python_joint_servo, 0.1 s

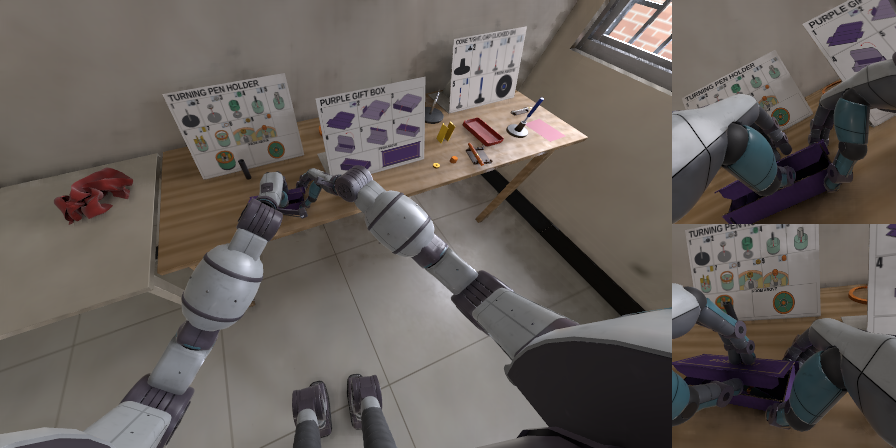R joints 42 24 -36 100 37 -52 47, 705 31 28, -4 63 -78, 100 5 0, 63, tips 23 17 153, 29 100 154, 7 101 154. L joints 29 21 -29 118 -12 -62 47, 685 89 75, 42 -10 -90, -91 -9 -41, 19, tips 21 -38 153, 30 -78 155, 6 -76 154. Torso joints 497. Base. Camera 172 -11 670, 53 -8 -85, -16 -99 0
right.servo_j([0.733, 0.411, -0.626, 1.745, 0.645, -0.901, 0.824])
right.gripper.move(0.063)
right.move_thumb(0.023, 0.017, 0.153)
right.move_index(0.029, 0.100, 0.154)
right.move_middle(0.007, 0.101, 0.154)
left.servo_j([0.505, 0.374, -0.508, 2.063, -0.205, -1.087, 0.822])
left.gripper.move(0.019)
left.move_thumb(0.021, -0.038, 0.153)
left.move_index(0.030, -0.078, 0.155)
left.move_middle(0.006, -0.076, 0.154)
torso.move(0.497)
base.move(0.000, 0.000, 0.000)

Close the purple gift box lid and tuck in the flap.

right.servo_j([0.735, 0.410, -0.627, 1.739, 0.648, -0.910, 0.825])
right.gripper.move(0.048)
right.move_thumb(0.024, 0.055, 0.145)
right.move_index(0.029, 0.081, 0.152)
right.move_middle(0.006, 0.082, 0.150)
left.servo_j([0.514, 0.370, -0.508, 2.042, -0.182, -1.096, 0.816])
left.gripper.move(0.017)
left.move_thumb(0.021, -0.040, 0.153)
left.move_index(0.030, -0.077, 0.155)
left.move_middle(0.006, -0.077, 0.154)
